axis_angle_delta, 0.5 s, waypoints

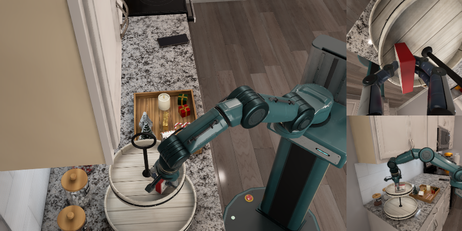R 582 -211 265, -9 -28 -96, 10 -96 27, 18, tips 0 -16 122, 10 16 122, -10 16 123. Camera 1059 257 1280, -51 -45 -74, -65 76 -1

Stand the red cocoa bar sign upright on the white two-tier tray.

position: 0.1 -0.1 -1.1; rotation: 0.05 0.47 0.88 0.7; gripper: 0.3; thumb: 0.0 1.5 -0.7; index: 0.0 -1.1 -0.4; middle: 0.0 -1.2 -0.4
